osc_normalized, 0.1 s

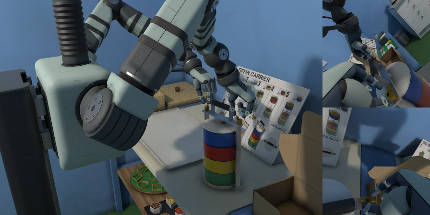R 498 -53 268, -4 23 -97, 75 -64 -18, 8, tips 14 25 104, 13 54 105, 5 37 62, -8 34 56. L 478 96 268, 3 -24 -97, -17 95 -24, 8, tips 12 -24 105, 13 -53 105, 6 -36 63, -8 -34 55. Base. Camera -81 -778 654, 38 85 -36, 90 -43 -6

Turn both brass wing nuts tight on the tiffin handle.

[0.001, 0.001, 0.006, 0.014, -0.085, 0.336, 0.80, 0.000, 0.000, 0.000, 0.000, 0.000, 0.000, 0.000, 0.000, 0.000, 0.000, 0.000, 0.000, 0.004, 0.002, 0.004, -0.007, 0.092, 0.342, 0.80, 0.008, 0.002, 0.001, 0.000, 0.000, 0.000, 0.000, 0.000, 0.000, 0.000, 0.000, 0.000, 0.000, 0.000, 0.000]
